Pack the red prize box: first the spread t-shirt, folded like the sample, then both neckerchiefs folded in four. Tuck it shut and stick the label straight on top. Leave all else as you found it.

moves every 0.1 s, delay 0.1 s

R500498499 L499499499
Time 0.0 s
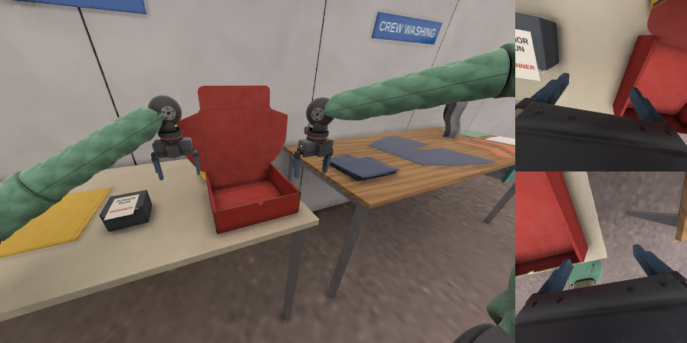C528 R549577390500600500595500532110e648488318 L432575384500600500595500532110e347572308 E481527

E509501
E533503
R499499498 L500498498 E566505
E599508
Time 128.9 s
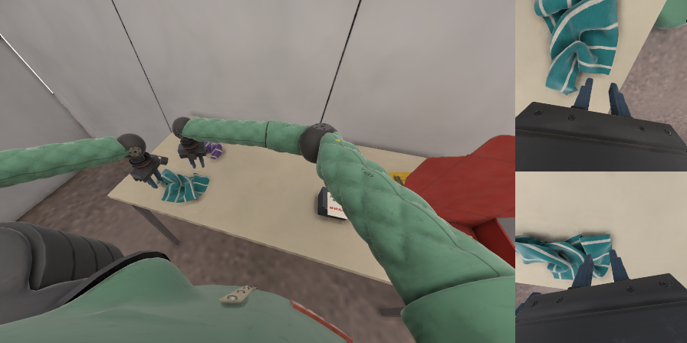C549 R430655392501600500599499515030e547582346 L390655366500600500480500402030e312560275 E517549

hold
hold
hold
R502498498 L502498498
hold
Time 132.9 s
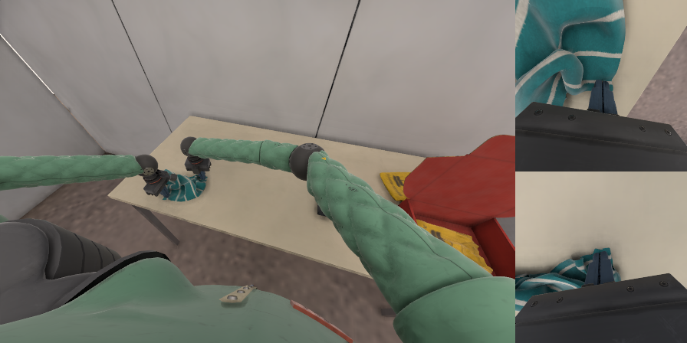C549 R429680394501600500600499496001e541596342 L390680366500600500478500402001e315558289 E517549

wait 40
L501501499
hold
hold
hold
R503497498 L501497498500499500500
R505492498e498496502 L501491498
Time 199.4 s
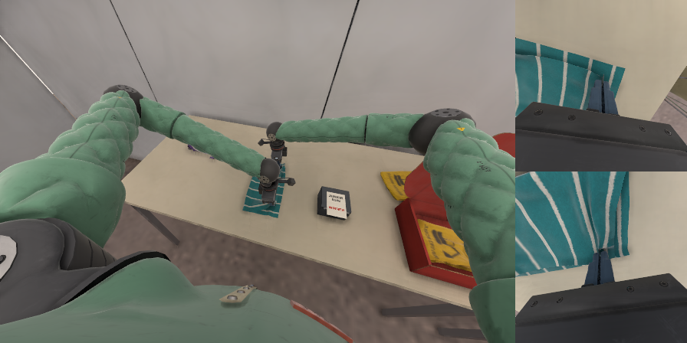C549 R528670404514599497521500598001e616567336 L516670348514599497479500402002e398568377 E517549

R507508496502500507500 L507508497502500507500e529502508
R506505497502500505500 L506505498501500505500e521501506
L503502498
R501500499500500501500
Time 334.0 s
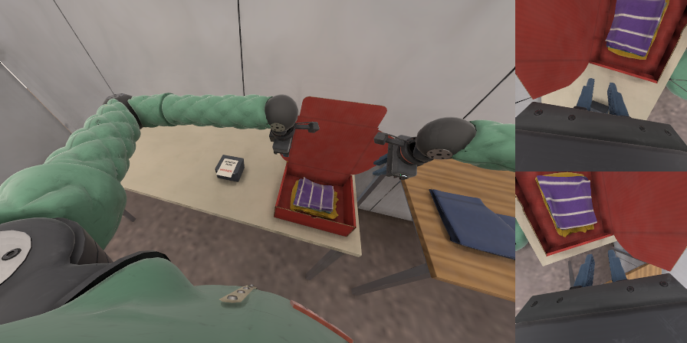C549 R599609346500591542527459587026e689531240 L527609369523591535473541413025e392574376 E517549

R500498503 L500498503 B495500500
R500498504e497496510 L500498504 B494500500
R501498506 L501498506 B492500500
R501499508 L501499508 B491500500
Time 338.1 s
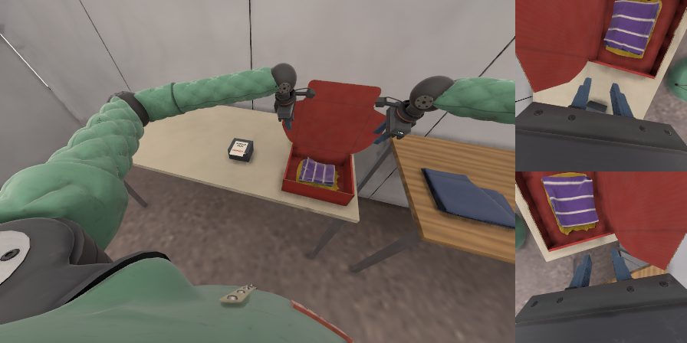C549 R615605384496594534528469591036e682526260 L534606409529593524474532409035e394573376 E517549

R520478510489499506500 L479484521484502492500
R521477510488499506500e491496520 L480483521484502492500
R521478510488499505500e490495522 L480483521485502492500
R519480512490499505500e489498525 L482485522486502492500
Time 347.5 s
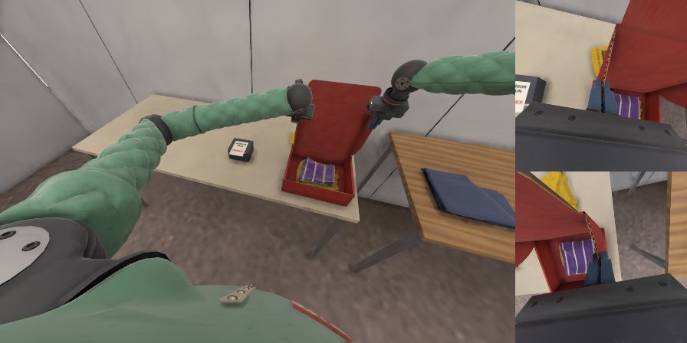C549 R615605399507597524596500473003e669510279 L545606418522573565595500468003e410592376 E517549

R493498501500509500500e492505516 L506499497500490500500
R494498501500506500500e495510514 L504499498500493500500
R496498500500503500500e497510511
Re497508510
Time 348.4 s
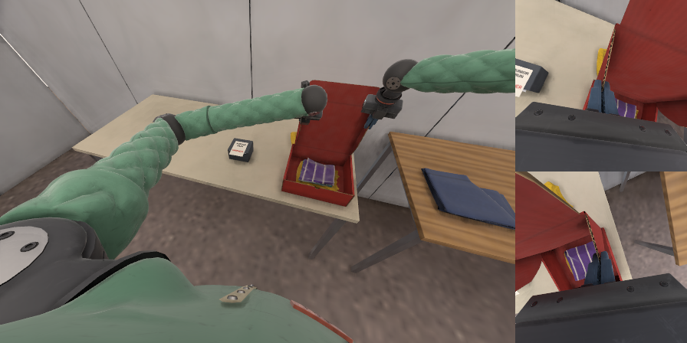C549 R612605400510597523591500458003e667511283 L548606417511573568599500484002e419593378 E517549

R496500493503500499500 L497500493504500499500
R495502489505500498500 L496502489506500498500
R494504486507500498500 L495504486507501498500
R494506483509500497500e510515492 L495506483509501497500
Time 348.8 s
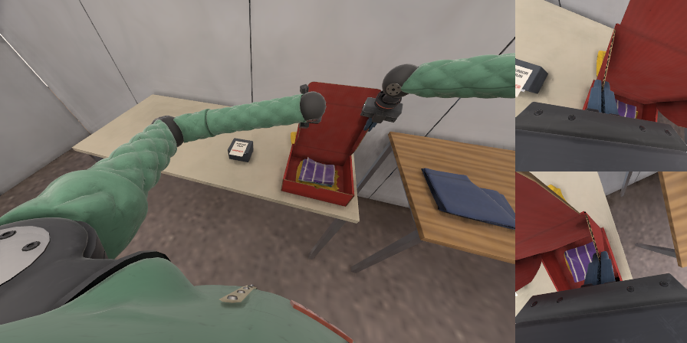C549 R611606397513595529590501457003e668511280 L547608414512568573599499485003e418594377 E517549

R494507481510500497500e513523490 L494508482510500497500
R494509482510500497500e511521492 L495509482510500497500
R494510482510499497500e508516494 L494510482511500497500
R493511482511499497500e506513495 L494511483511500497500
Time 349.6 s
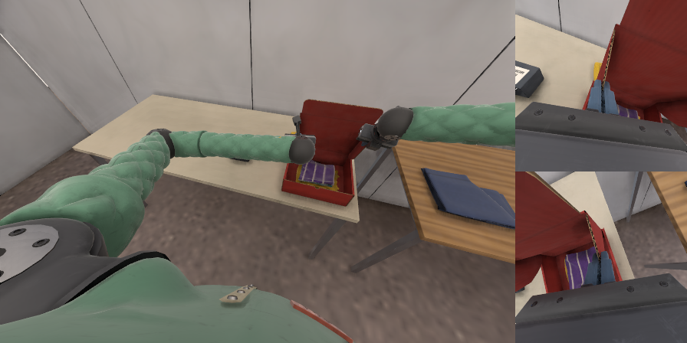C549 R607614384521580556591505459003e678522269 L543616401517541589598495483003e410604372 E517549

R495516485509500497500 L496515486509500497500e496513493
R495516486510500497500e506530499 L496516487509500497500e497511494
R495517487510500497500e507538497 L495516488510501497500e497512493
R495517487510500497500e505535499 L496516488510501497500e497513493
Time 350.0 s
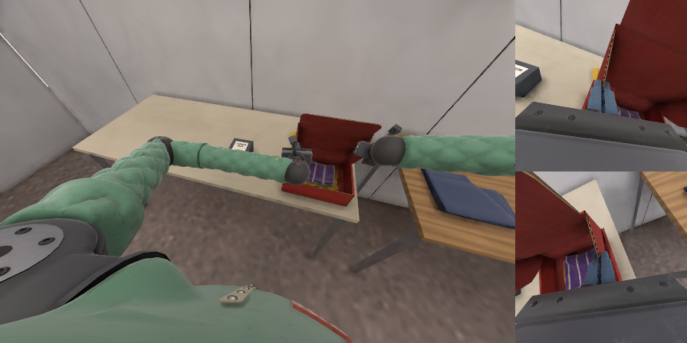C549 R605621377525567569591508459003e681532266 L542624395519523595598492482003e409610369 E517549

R495518488510500497500 L496516488510500497500e499513493
R495519488510499497500 L496517489510500497500e500513493
R496519489510499497500 L496517490510500497500e500513493
R496520490510500496500 L496519490510500497500e501513493
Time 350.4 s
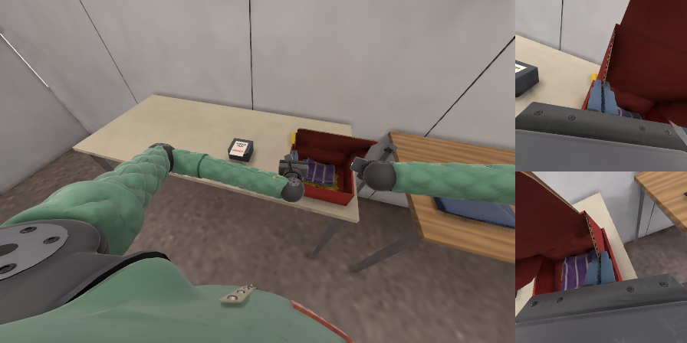C549 R603629372528554579592510461003e683545265 L540631390520507598598490481003e407615366 E517549

R496519490510500497500 L497518492510500497500
R496518492509500497500 L497516493509500498500
R497516493507500498500e498527502 L498514494508500498500
R497512495505500498500e500526498 L498510496506500498500
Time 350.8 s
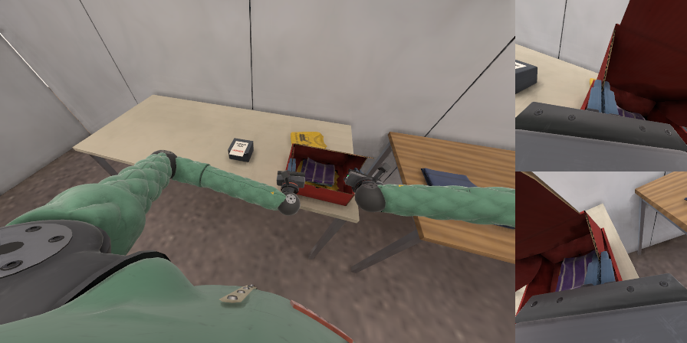C549 R602637368530540587592511463003e683556266 L539639387520491598597489479002e408621363 E517549

R498508496504500498500e500522497 L499507496504501499500
R498504498 L499503498
hold
hold
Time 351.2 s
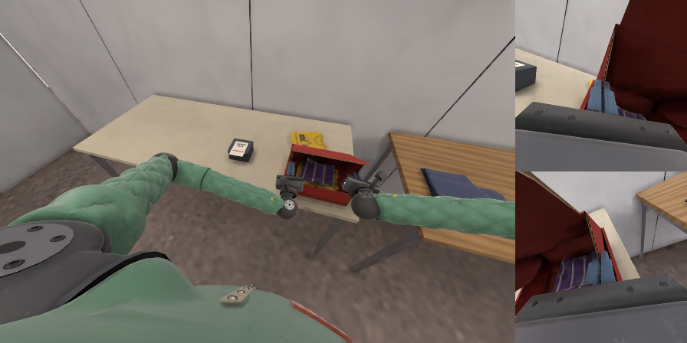C549 R602640367531535588592511463003e683564264 L539642386520485597597489478002e408624361 E517549

R499500499
hold
hold
R499500499499500500529
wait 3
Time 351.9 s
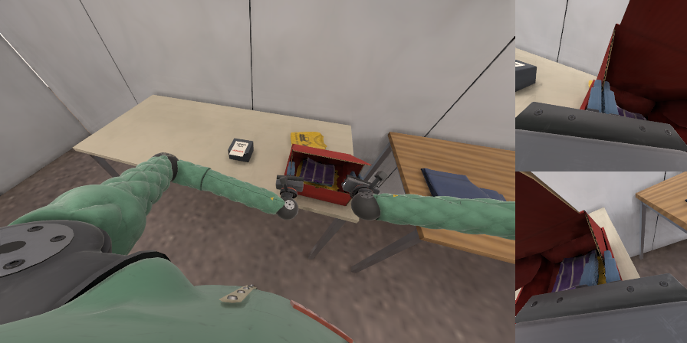C549 R602640367531535588592511463013e683564264 L539642386520485597597489478002e408624361 E517549

R499498499500500500500
R498497496
R496495491
R494492484
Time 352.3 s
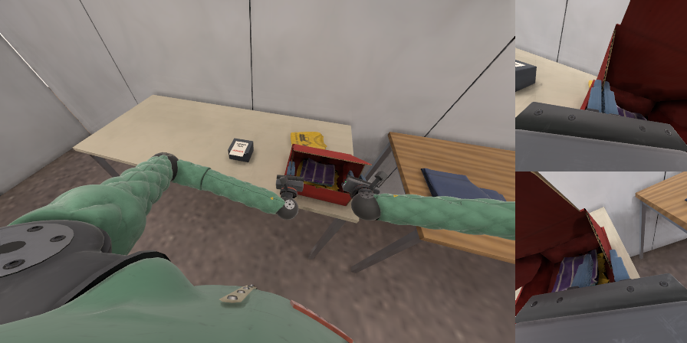C549 R602640366531535588592511463032e684564263 L539642386520485597597489478002e408623362 E517549

R495490478499499500500e504495491
R505488478494497499500
R519486484489495497500
R527484487485494497500e513479454
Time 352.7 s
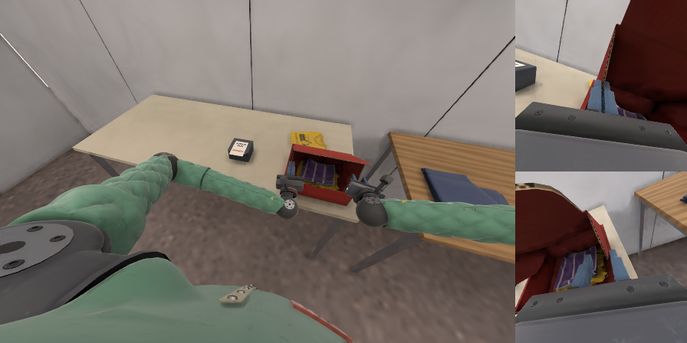C549 R602636358529539588593510465032e686561257 L539642386520485597597489478002e408623362 E517549

R527484490484494498500e512484453
R519479495484496501500e507479470 Le501502500
R509472501484498503500e501473490
R504468505484499504500e498469501
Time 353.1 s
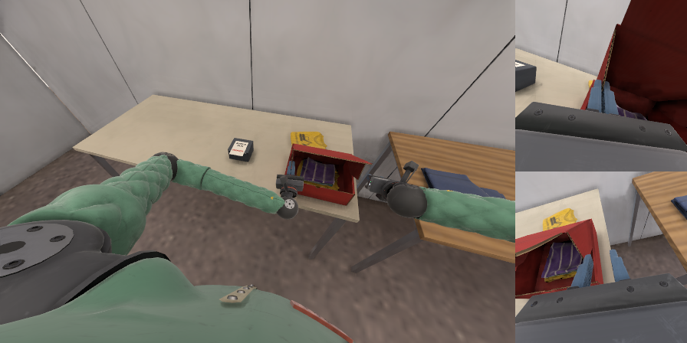C549 R612630355524555580596500471032e691552238 L539641386520485597597489478002e408623362 E517549

R502468505483500505500
R502468503483500505500
R502466503483500505500
R493470504485500504500
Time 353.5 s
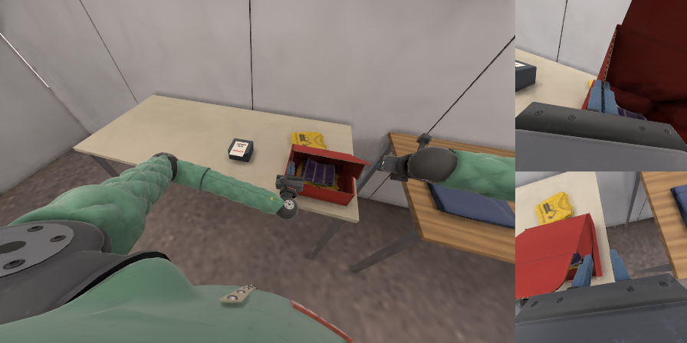C549 R615616356518576562596500472032e691540237 L539642386520485597597489478002e408624362 E517549

R482474505487501503500e491475530
R473478506488501503500e488474537
R468482506490500503500e485479540
R464485506491500502500e485481541
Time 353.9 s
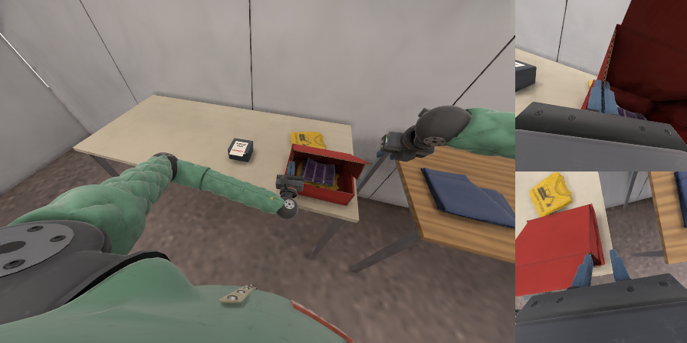C549 R608604359513588545596500472032e687529246 L538642386520485597597489478002e407623362 E517549

R464488506493500502500e484484540
R464494506495500501500
R463500506497500501500
R463503507
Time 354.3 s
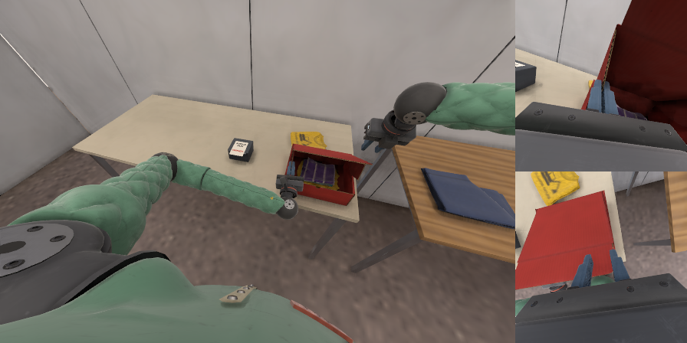C549 R595600361511593536596500472032e681521262 L539642386520485597597489478002e408623362 E517549

R464504507499500500500e481496539
R467507505499500500500e481497536
R472511503e483501531
R481512501500501500500
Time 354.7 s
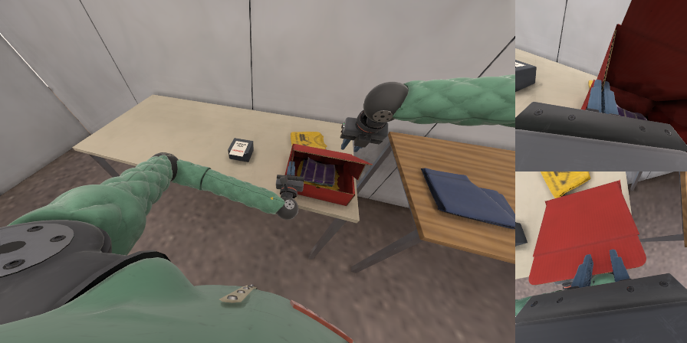C549 R580602365510594533596500472032e673519277 L539642386520485597597489478002e408623361 E517549

R488509500
R494505499
R498501499
hold
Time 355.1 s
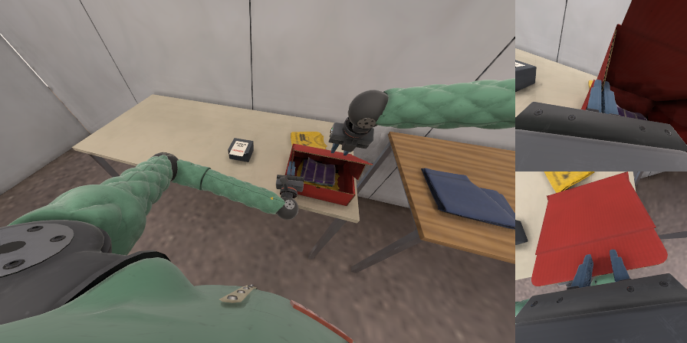C549 R573607365511594533596499471032e670520284 L539642386520485597597489478002e408623361 E517549

hold
R498502497 L499499499500500499497
R497506495
R497506494501500500500
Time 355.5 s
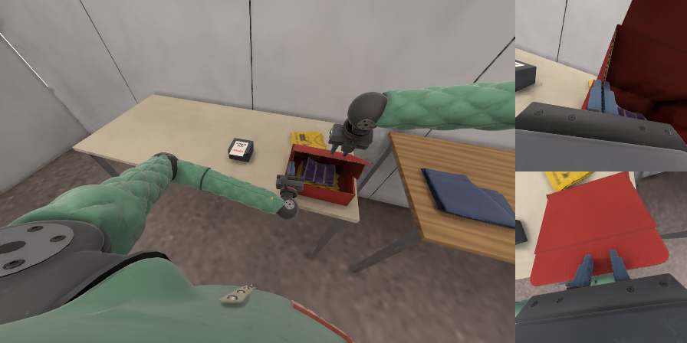C549 R573608365510594533596500471032e670520284 L539642386520485597597489478002e408623361 E517549

R498504495502500500500
R498504495503500499500
R497505495505500498500
R497507495506500498500
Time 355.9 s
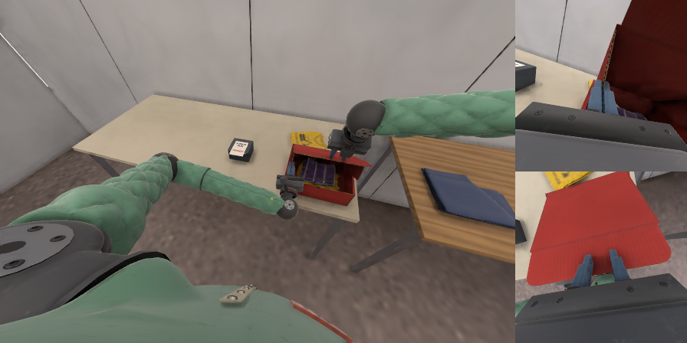C549 R572611363511592536596500471032e670522284 L539642386520485597597489478002e408624361 E517549

R498508495506500498500
R498509496506500498500
R498510497506500498500e497508507
R499511497507500498500
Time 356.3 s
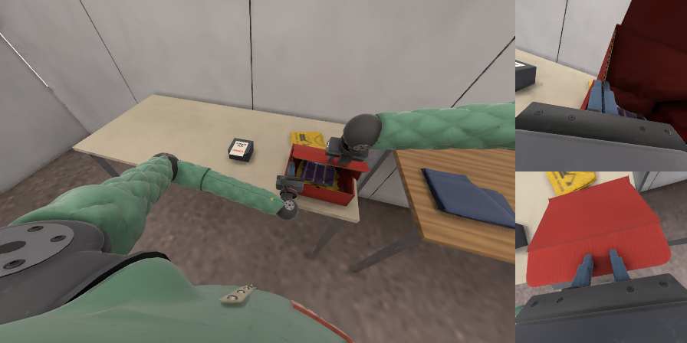C549 R572614362514588545596500471032e671525284 L539642386520484597597489478002e408624361 E517549

R499511498507500498500
R499511499506500498500
R499511500506500497500
R500510501506500497500
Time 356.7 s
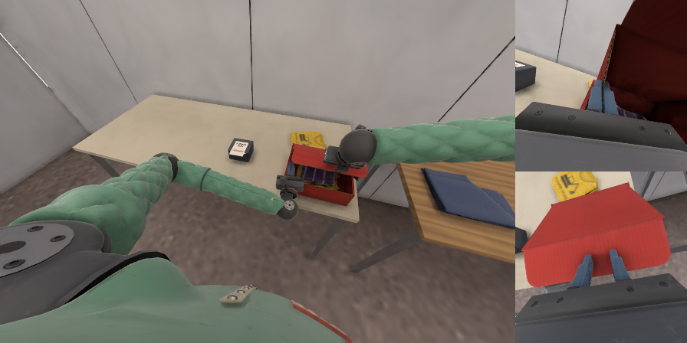C549 R571618361516583553596500471032e671529286 L539642386520484597597489478002e408624361 E517549

R500510501506500498500 L499498500498500500500
R500510502506500498500e499510506
R500509503506500498500
R501509504506500498500 L499498499
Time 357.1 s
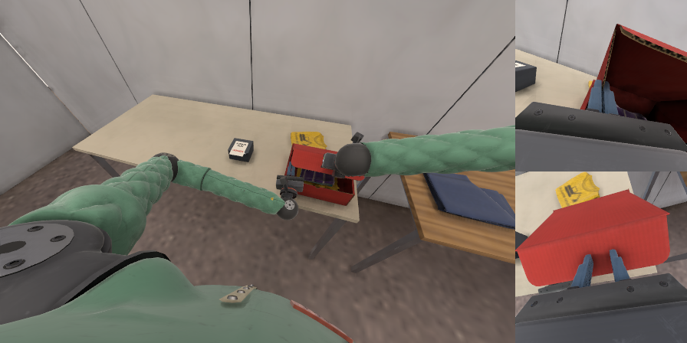C549 R572623362519576562596500470032e670533288 L539642386520485597597489478002e408624361 E517549

R501509504506500498500
R501507505506500497500
R501507505506500497500
R501507506506500498500
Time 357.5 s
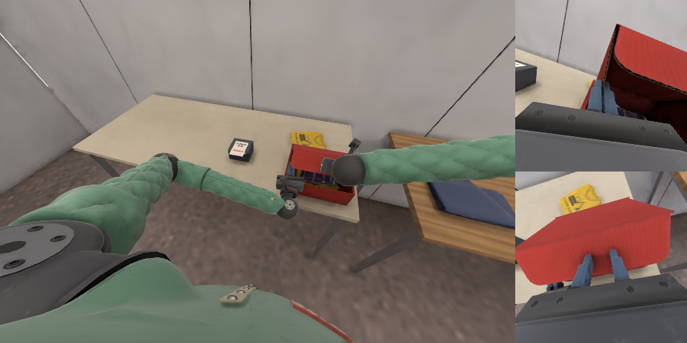C549 R572625364521570569596500471031e670538289 L539642386520485597597489479002e408624361 E517549

R502506506506500498500e496510506
R502504506507500497500e497509506
R501503506507500498500e496509506
R501503505505500498500e497508505
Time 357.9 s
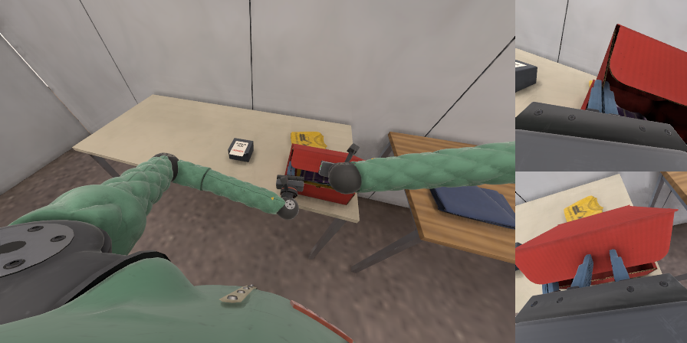C549 R573628367523560576596500471031e669541291 L539642386519485597597489479002e409624361 E517549

R501502505504500498500e498507504
R501502505504500498500e497505505
R500502504e496506505
Re497503504
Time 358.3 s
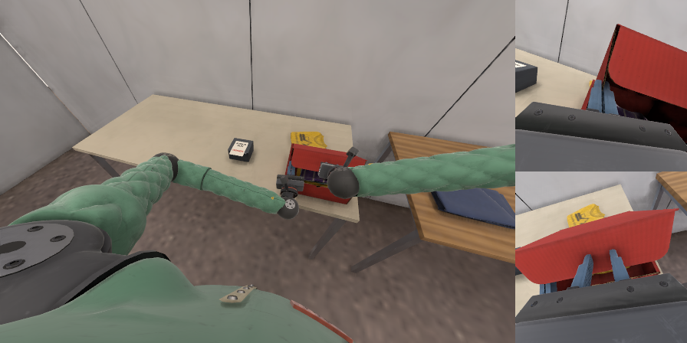C549 R574628368524554581596501471031e669544292 L539642386519485597597489479002e409624361 E517549

R500501502500500499500
hold
R499500501
hold
R499499499
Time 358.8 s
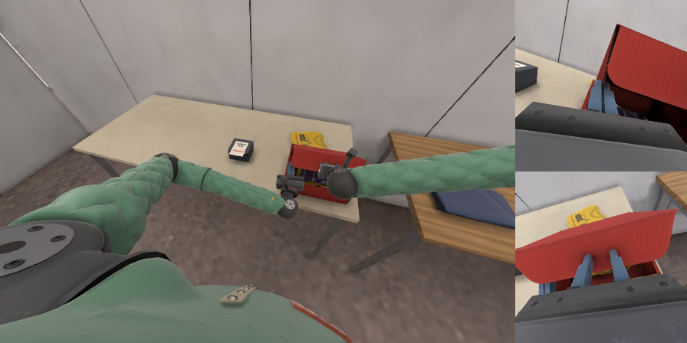C549 R574629369524553581596500471031e669545292 L539642386519485597597489479002e409624361 E517549

R498497496
R497496495
R497496495
hold
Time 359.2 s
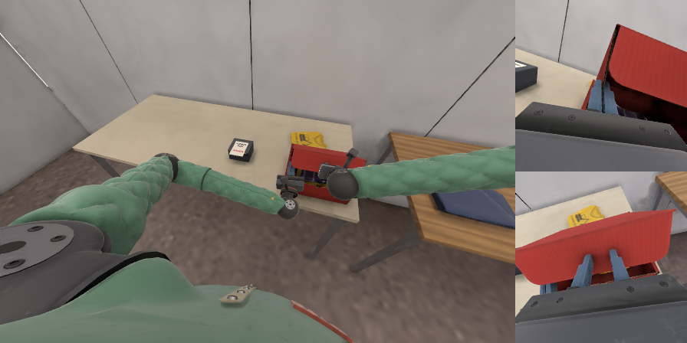C549 R573628367524554581596500471031e669544292 L539642386519485597597489479002e409624361 E517549

R499499499
hold
hold
R499499499 L500499498500501499524
R499498498
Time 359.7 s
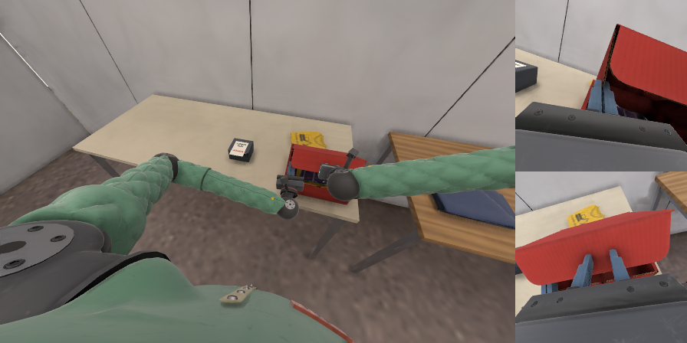C549 R573628366524554581596500471031e669544292 L539642386519485597597489479002e409624361 E517549

R498497498
R498497498 L499498498
L497500493
L496501486e500502499
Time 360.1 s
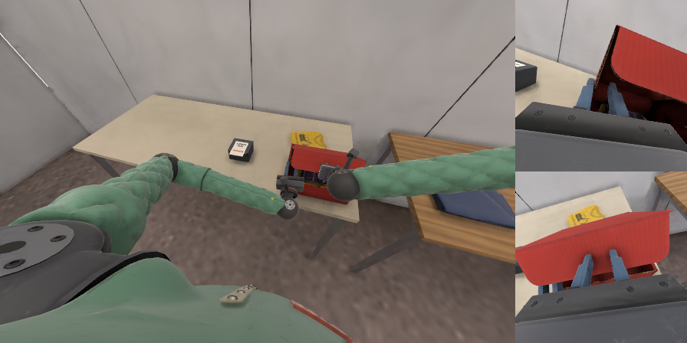C549 R573627366524554581596500471031e669544292 L539642386519485597597489479026e409624361 E517549

R499499500 L491501480498500501500e496501499
L485499479496500503500e489500497
L476496489492501506500e475491498
L469492503488502508500e464479500
